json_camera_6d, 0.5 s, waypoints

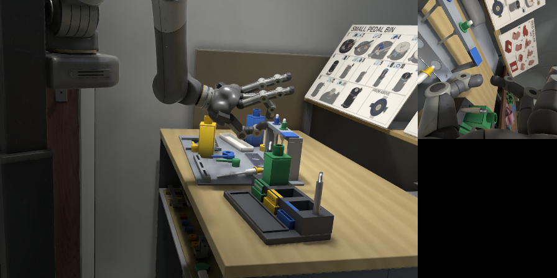R 163 -49 1205, 92 32 22, 39 -71 -59, 13, tips 0 -21 157, 30 124 157, 0 16 159, -30 123 158. Base. Camera 1234, 6 -97 -24
{"arm": {"position": [0.163, -0.049, 1.205], "rotation": [0.029, -0.632, 0.775, 0.386, -0.708, -0.592], "gripper": 0.013, "thumb": [0.000, -0.021, 0.157], "index": [0.030, 0.124, 0.157], "middle": [0.000, 0.016, 0.159], "ring": [-0.030, 0.123, 0.158]}, "base": [0.000, 0.000, 0.000]}

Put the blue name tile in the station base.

{"arm": {"position": [0.163, -0.018, 1.250], "rotation": [-0.147, -0.237, 0.960, 0.125, -0.967, -0.220], "gripper": 0.015, "thumb": [0.000, -0.021, 0.158], "index": [0.030, 0.125, 0.157], "middle": [0.000, 0.018, 0.160], "ring": [-0.030, 0.124, 0.157]}, "base": [0.000, 0.000, 0.000]}
